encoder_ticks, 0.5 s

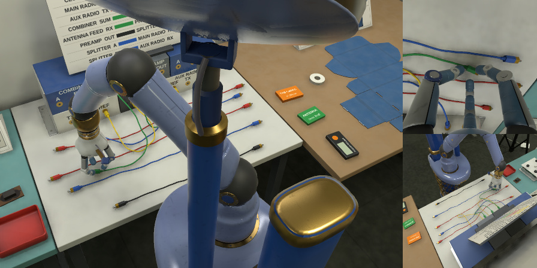R joints -45 36 -18 109 19 37 -52, 446 232 31, 1 3 -100, 39 92 3, 26, tips 0 -20 147, 18 11 147, -18 11 147. Torso joints 505. Base. Camera -390 350 1024, 59 -34 -73, -49 -87 2
1539,2459,1844,3284,2269,2466,1452,26,0,-20,147,18,11,147,-18,11,147,505,0,0,2048

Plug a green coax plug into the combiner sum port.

1547,2479,1856,3285,2275,2445,1442,26,0,-21,147,18,11,147,-18,10,147,505,0,0,2048
